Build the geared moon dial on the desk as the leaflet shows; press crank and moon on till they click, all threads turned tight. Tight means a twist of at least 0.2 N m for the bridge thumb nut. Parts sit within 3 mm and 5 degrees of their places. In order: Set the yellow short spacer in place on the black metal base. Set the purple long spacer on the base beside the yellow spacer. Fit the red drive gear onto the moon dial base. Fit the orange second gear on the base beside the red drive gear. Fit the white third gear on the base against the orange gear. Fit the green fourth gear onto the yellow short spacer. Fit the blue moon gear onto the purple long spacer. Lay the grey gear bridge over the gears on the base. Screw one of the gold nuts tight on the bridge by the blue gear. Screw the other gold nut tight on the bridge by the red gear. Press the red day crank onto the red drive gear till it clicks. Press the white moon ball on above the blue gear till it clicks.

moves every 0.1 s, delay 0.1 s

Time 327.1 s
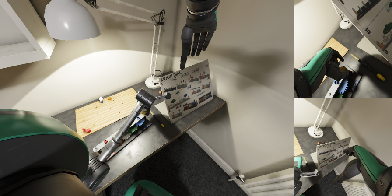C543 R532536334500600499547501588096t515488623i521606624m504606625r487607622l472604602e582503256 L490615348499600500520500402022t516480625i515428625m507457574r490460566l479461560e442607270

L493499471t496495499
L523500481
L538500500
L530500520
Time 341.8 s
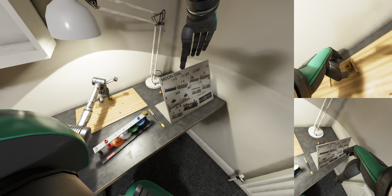C543 R532536334500600499547501588096t515488623i521606624m504606625r487607622l472604602e583503256 L412628400500600500552500415024t515480624i515426626m506457574r490460566l479461559e424591294

L501513500i500506500
L500508499t500496500i500506500
Lt500496500i500506500
Lt500496500i500507500
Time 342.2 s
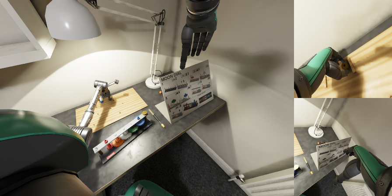C543 R532536334501600499547501588096t515488623i521606624m504606625r487607622l472604602e583503256 L412632400500600500552500415016t515475624i515432626m506457574r490460566l479461559e425591293

Lt499500500i500503499
Lt500495499i501506498
Lt501489497i502510496m500500498r500500497l500499498
Lt502486496i502513496m500500497l501500497
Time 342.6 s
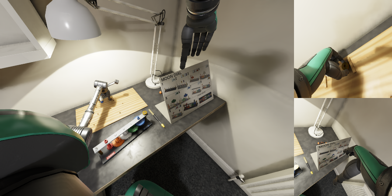C543 R532536334500600499547501588096t515488623i521606624m504606625r487607622l472604602e583503256 L412632400500600500552500415013t515475625i515436625m506457574r490460566l479461559e425591293

Lr500500497l501500497
Lt501487497m500500497r500500497l501500498
Lm500500497r500500497l500500498
Lm500500497r500500497l500500498
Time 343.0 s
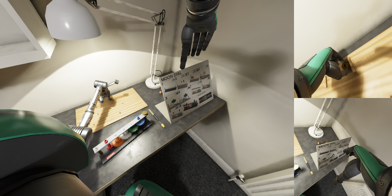C543 R532536334500600499547501588096t515488623i521606624m504606625r487607622l472604602e583503256 L412632400500600500552500415012t515473624i516436625m506457570r490460561l480461555e425591293

Lm500500497r500500497l500500498
L500499501
Lm500500497r500499498l500499498
hold
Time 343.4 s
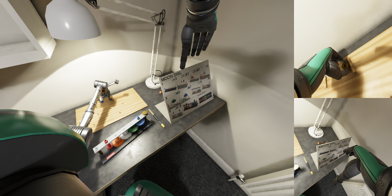C543 R532536334501600499547501588096t515488623i521606624m504606625r487607622l472604602e583503256 L412632400500600500552500415012t515473624i516436625m506457566r490460559l479461553e425591294

Lm500499497r499499498l500499499
hold
hold
L500494500m500499499r500498499l500499499
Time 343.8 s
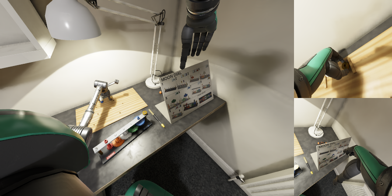C543 R532536334501600499547501588096t515488623i521606624m504606625r487607622l472604602e583503256 L412632400500600500552500415012t515473624i516436625m506456563r490459557l479460552e425591294

L500488500
L500483500
L500479499
L501470496
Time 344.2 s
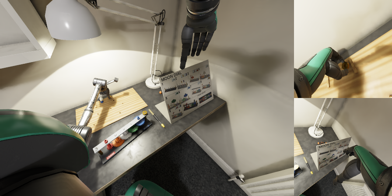C543 R532536334500600499547501588096t515488623i521606624m504606625r487607622l472604602e583503256 L412627400500600500552500415013t515473624i516436625m506455562r490457556l478459551e425591294

L503462492
L507461484
L511465475
L515475464
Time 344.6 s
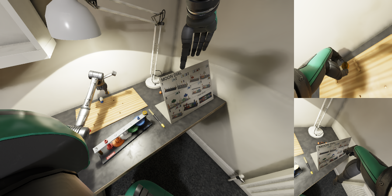C543 R532536334500600499547501588096t515488623i521606624m504606625r487607622l472604602e583503256 L414613396500600501552501415013t515473624i516436625m506455562r490457556l478459551e423590293

L518483456
L520492451
L521497450e497516465
L520500452e498513466
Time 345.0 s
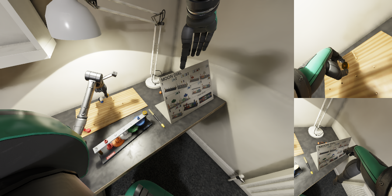C543 R532536334500600499547501588096t515488623i521606624m504606625r487607622l472604602e583503256 L422607378500600501552501415013t515473624i516436625m506455562r490457556l478459551e421596283

L518500456
L517500461
L516501463
L517500461
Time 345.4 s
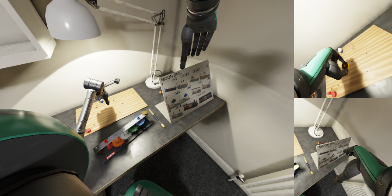C543 R532536334500600499547501588096t515488623i521606624m504606625r487607622l472604602e583503256 L430607361500600501552501415013t515473624i516436625m506455562r490457556l478459551e421601269

L518500459499499499500
L516500463
L513500471
L508500482
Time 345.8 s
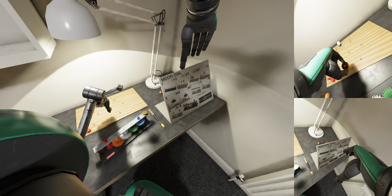C543 R532536334500600499547501588096t515488623i521606624m504606625r487607622l472604602e583503256 L436607346500600501553501415013t515473624i516436625m506455562r490457556l478459551e423604257

L504501491
hold
L501500499
hold
hold
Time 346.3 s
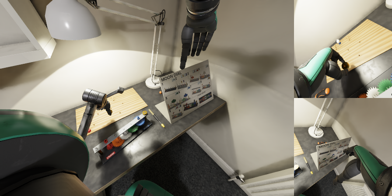C543 R532536334501600499547501588096t515488623i521606624m504606625r487607622l472604602e583503256 L438607342501600500553500415013t515473624i516436625m506455562r490457556l478459551e423604253

hold
R500495499e499496499 L500496500e502497500
R499488499e498489497 L500489500e508493499
R499481498e497481496 L500481500e513487498
R499477498e496476495 L500476499t502487497i501512497l500499500e514482498
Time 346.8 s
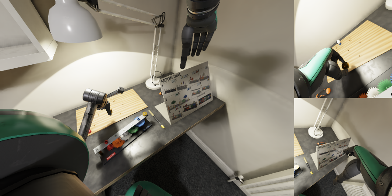C542 R532535335500600499547501588096t515488623i521606624m504606625r487607622l472604602e583504256 L439607343501600500552500415013t515473624i516436625m506455562r490457556l478459551e425606254

R500472499501500500500e495474494 L500472499e513480500
R500471500e495474495 L500472499e512480501
R500474500e495475496 L500474500e510480501
R500477500e496477496 L500477500e508479499
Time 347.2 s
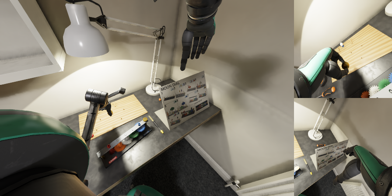C540 R534535338501600500547500588096t515488623i521606624m504606625r487607622l472604602e583505258 L441606346501600500552500415012t516472624i515435626m506455562r490457556l478458551e432609259

R500479500e496477497 L501478500e508479498
R500479500e496478497 L501479500e508479497
R500479500e497478497 L500479500e507479497
R500479500e497478497 L500478500e507479498
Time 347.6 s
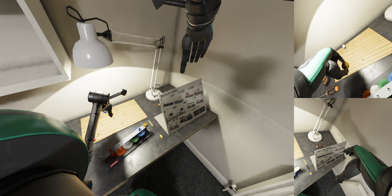C539 R536536341501600500547500588096t515488623i521606624m504606625r487607622l472604602e583505259 L442607349501600500552500415012t516472624i515435626m506455562r490457556l478458551e437610261

R500479501e497478498 L500478500e508479498
R501480501e497478498 L500479500e508479497
R501480501499500500500e498478498 L500480500e509479497
R501481500e498479498 L500481500e511479496
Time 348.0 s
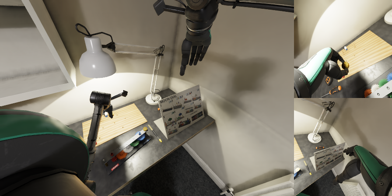C538 R537537344501600500547500588096t515488623i521606624m504606625r487607622l472604602e583506260 L443608352501600500552500415012t516472624i515435626m506455562r490457556l478458551e442611263

R500485500e500481499 L500485500t500488497e511479494
R501492500e501487499 L501491500e512485494
Le509494497
hold
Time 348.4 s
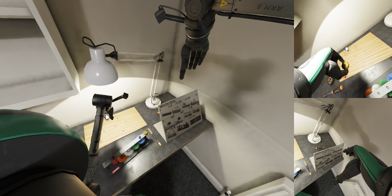C537 R538540345501600499547501588096t515488623i521606624m504606625r487607622l472604602e583506261 L444611353501600500552500415012t516472624i515435626m506455562r490457556l478458551e447611262

hold
hold
hold
L501504497
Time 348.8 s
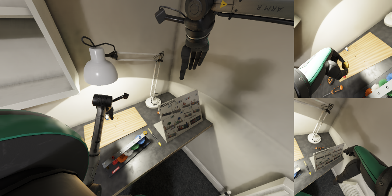C537 R538540345501600499547501588096t515488623i521606624m504606625r487607622l472604602e583506261 L444611353501600500552500415012t516472624i515435626m506455562r490457556l478458551e448611262

L502510495e492500489
L504517493e484499484
L504523491e477498480
L502531486500501500500e467494473
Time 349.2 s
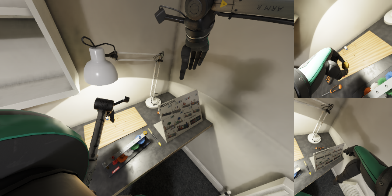C537 R538540345501600499547501588096t515488623i521606624m504606625r487607622l472604602e583506261 L445616351500600500552500415012t516472624i515435626m506455562r490457556l478458551e445611258

L497537479500502500500e456489466
L491539473500505500500e446480461
L487539469500508500500e451474458
L485536465500511500500e465472453
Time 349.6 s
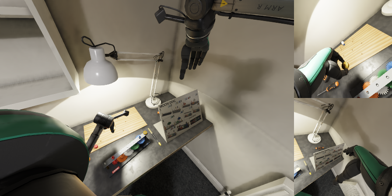C537 R538540345500600499547501588096t515488623i521606624m504606625r487607622l472604602e583506261 L444632342500600500548500412012t516472624i515435626m506455562r490457556l478458551e428606245

L485532462500511500500e470467453
L489524456500508500500e473463455
L493516452500505500500e481461456
L496511451500501500500e485461461
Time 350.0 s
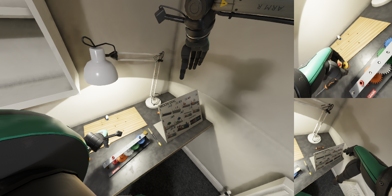C537 R538540345501600499547501588096t515488623i521606624m504606625r487607622l472604602e583506261 L439644326500600500536500407012t516472624i515435626m506455562r490457556l478458551e414593226

L498507454e485461469
L500506463500499500500e485466479
L499507472e494477485
L500506484e500488491
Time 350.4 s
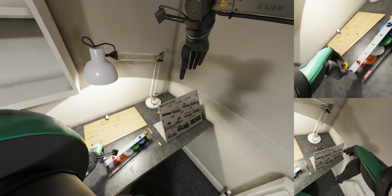C537 R538540345501600499547501588096t515488623i521606624m504606625r487607622l472604602e583506261 L438648309500600500536500407012t516472624i515435626m506455562r490457556l478458551e408578213

L500505493
hold
hold
hold
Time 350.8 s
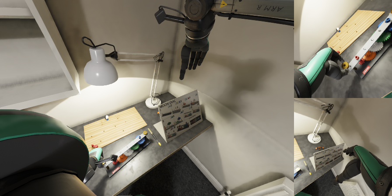C537 R538540345501600499547501588096t515488623i521606624m504606625r487607622l472604602e583506261 L438650306500600500536500407012t516472624i515435626m506455562r490457556l478458551e408575210

L500499500t499488497i502513496
hold
hold
L500501500
L501503500
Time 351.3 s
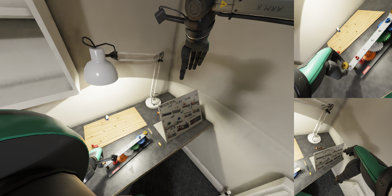C537 R538540345501600499547501588096t515488623i521606624m504606625r487607622l472604602e583506261 L438650306500600500536500407012t514472624i515436625m506455562r490457556l478458551e408575210

L501504501
L501504501501500500500t502488497
L501505501
L501505501
